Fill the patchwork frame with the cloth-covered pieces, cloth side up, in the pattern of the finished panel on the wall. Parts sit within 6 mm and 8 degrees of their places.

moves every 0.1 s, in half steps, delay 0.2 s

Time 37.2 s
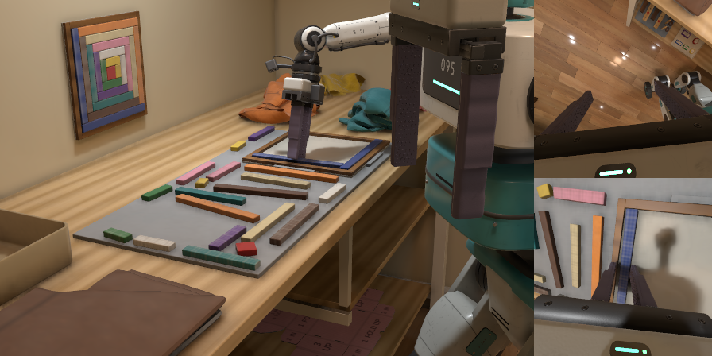C519 R515623624487596474544529585030e598551657 L537557397500600500481500598128e609510400

hold
R499500497
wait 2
R503498503
R505492509
R505480513
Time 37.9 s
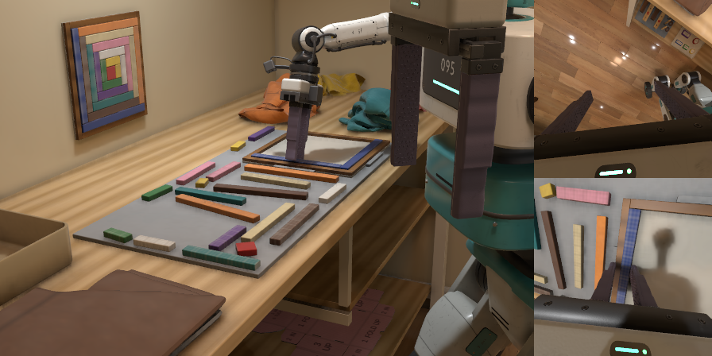C519 R514623623487596474544529585030e596551657 L537557397500600500481500598128e609510400

R505468509500500500497
R498470490508498497500
R492482465518498490500
R485492447525498485500
R482498439527498484500
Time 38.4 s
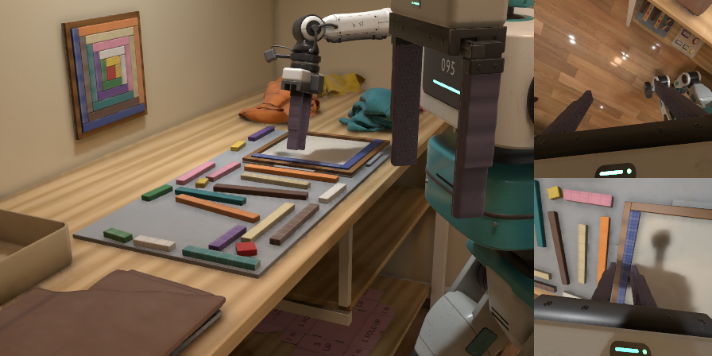C519 R515617623488597478544525587028e597550657 L537557397500600500481500598128e609510400

R484506444526498488500
R488510459519498491500
R492506479511500496500
hold
hold
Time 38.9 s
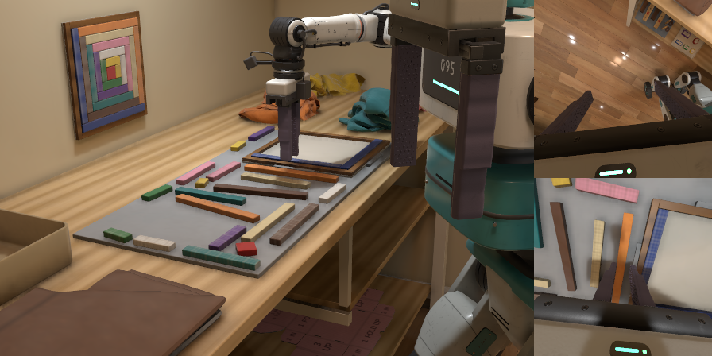C519 R511617609500600500544500590027e570554657 L537557397500600500481500598128e609510400

hold
hold
hold
R503500499
hold
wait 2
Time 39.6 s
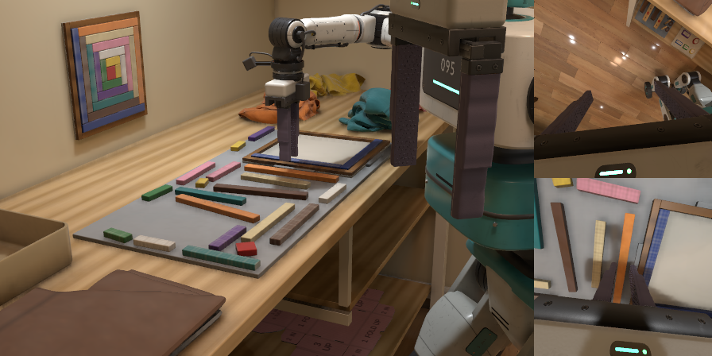C519 R511617609500600500544500590027e568555657 L537557397500600500481500598128e609510400

R503524499
R504544495498500499500
R503540495
R501526498
R500512500
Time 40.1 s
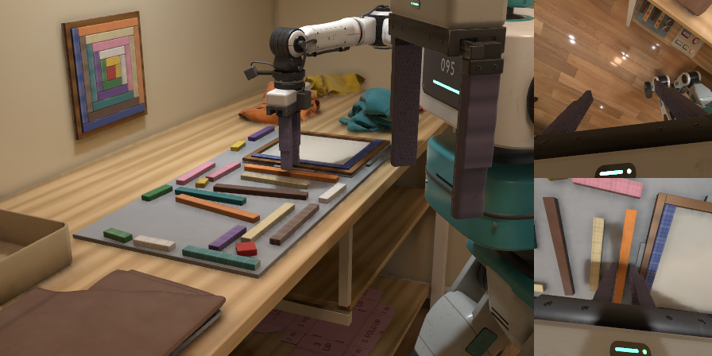C519 R512623608500600499544500590027e569555657 L537557397500600500481500598128e609510400

hold
R500500500
R500500500500500500487
hold
hold
hold
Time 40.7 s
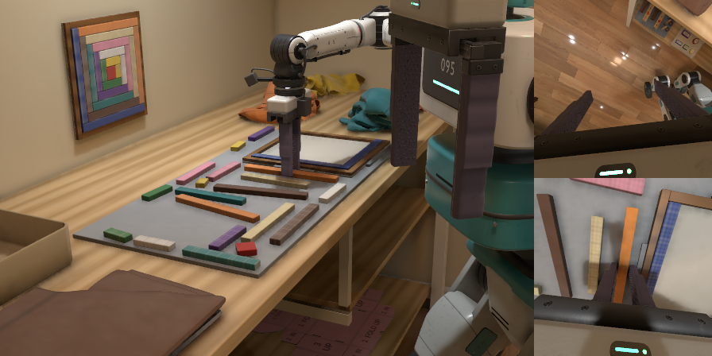C519 R512626608500600499544500590025e569555657 L537557397500600500481500598128e609510400

hold
R500500500500500500491
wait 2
R500482500
R499464502500502500500
R499464511500510500500
R499474522500518500500
R498480532500528500500
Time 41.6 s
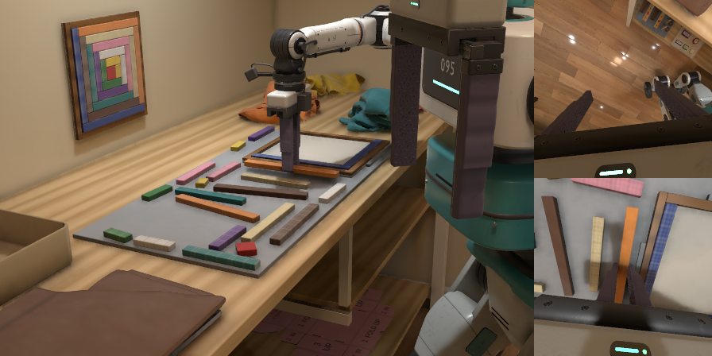C519 R512622608500600499544501590020e569554657 L537557397500600500481500598128e609510400

R500482539501534498500
R500486542501536498500
R498490543502536501500
R499492541502536501500
R500494542502538501500e521500503
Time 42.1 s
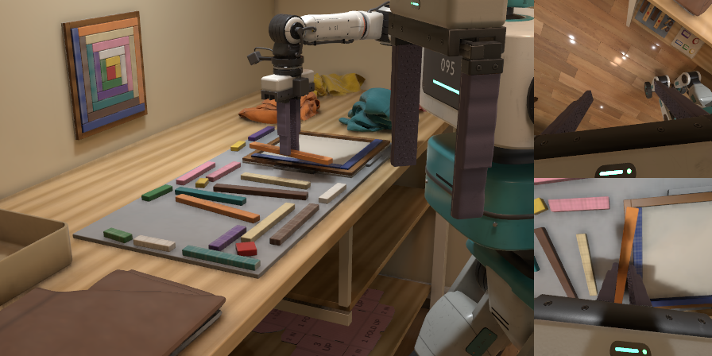C519 R511616617500600499567500574020e574553658 L537557397500600500481500598128e609510400

R500498542500538500500
R498498543500536500500
R499498541501536498500
R500498542502536501500
R500500542502536501500
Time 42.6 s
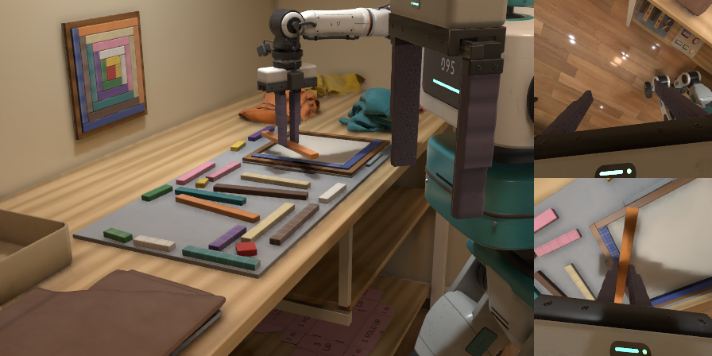C519 R511615629500600499589500546020e580552658 L537557397500600500481500598128e609510400

R498502543500536500500
R498502543500536500500
R499502541500536500500
R499502541502536501500
R500504542502536501500
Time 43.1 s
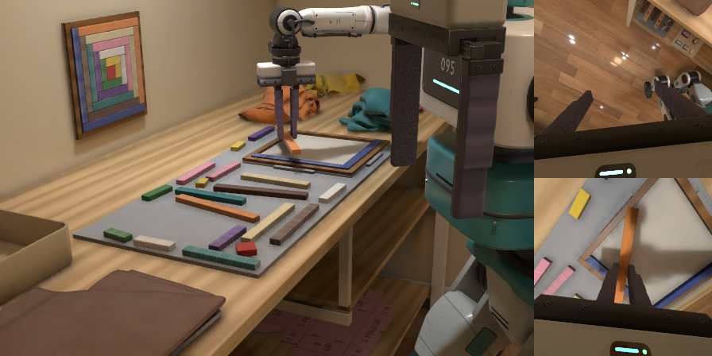C519 R511615641500600499599500513020e584551658 L537557397500600500481500598128e609510400

R500504542500536500500e506508501
R499504541500536500500e500506500
R498506543501536498500
R499508541503536499500
R498508532502530501500
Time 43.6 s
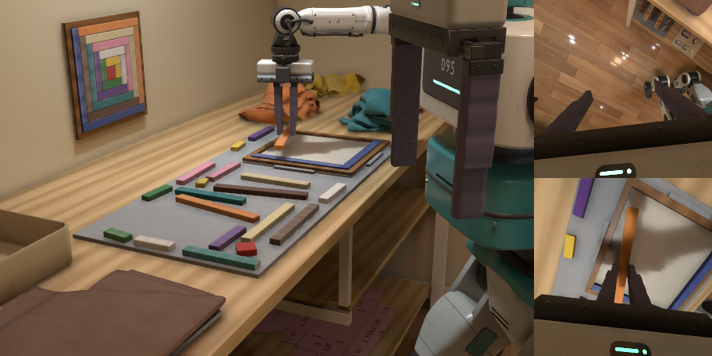C519 R511616652500600499597500478020e586551658 L537557397500600500481500598128e609510400

R500506524500522500500
R500504513500512500500
hold
hold
hold
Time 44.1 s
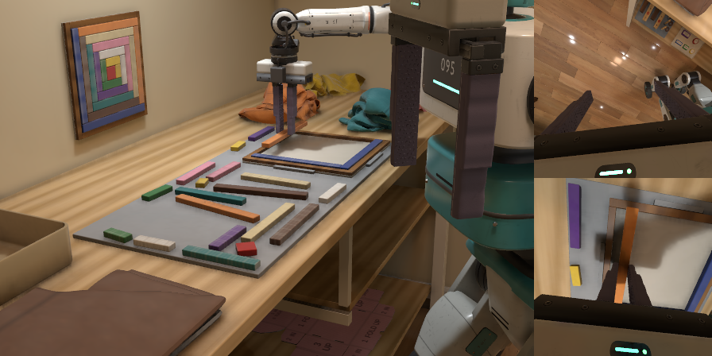C519 R510618660500600500589500454020e585550658 L537557397500600500481500598128e609510400

R503516503503500499500
R504530506
R503522499
R499508493
R496508494
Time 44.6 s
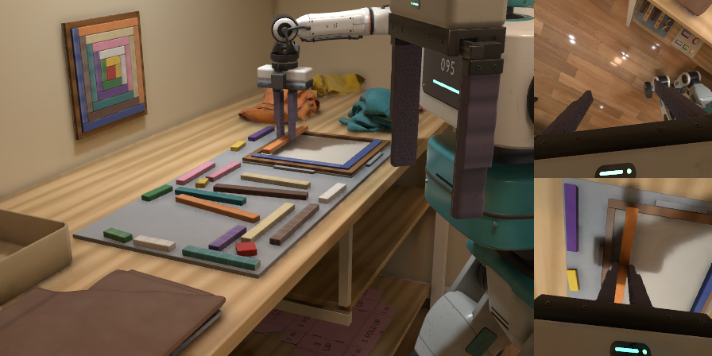C519 R511622661501600501589500454020e585550658 L537557397500600500481500598128e609510400

R498514499497500501510
R501512503
R501506503
hold
hold
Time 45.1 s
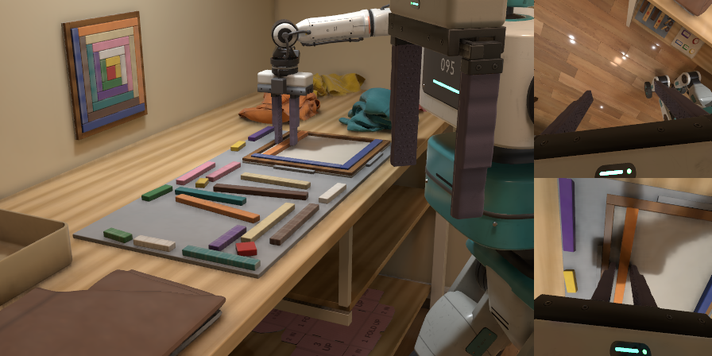C519 R511624661500600500589500454030e585550658 L537557397500600500481500598128e609510400

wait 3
R500498500503500508500
R502496501507500514500
R502496501508500517500
R500496500510500518500e544500496
R498496499510500518500
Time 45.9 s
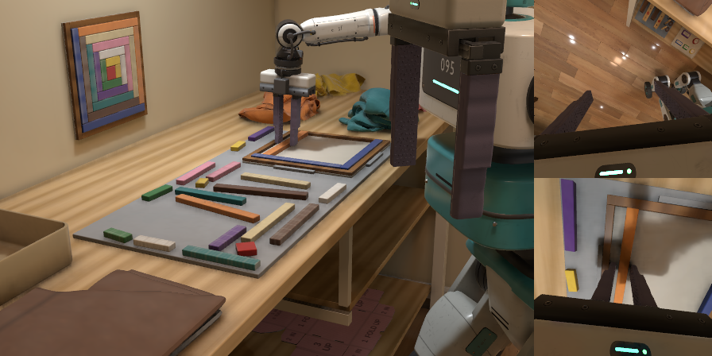C519 R511624661495600503589506454030e589549658 L537557397500600500481500598128e609510400

R497496501508500517500
R499498502508500517500
R497498503508500517500
R485498509
R474500514501500503500
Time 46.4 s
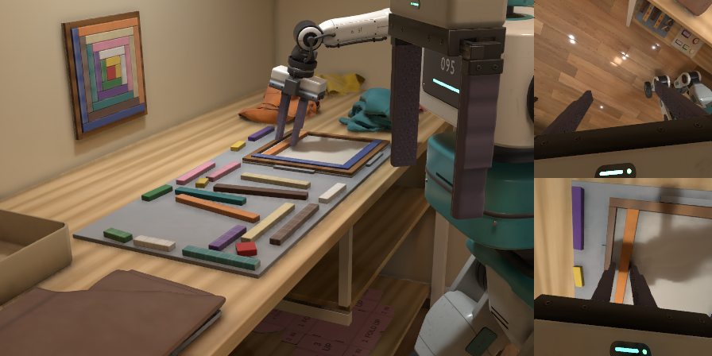C519 R511623661478597511586524456030e600548657 L537557397500600500481500598128e609510399

R474500512
R483500508
R491500505
hold
R497500501
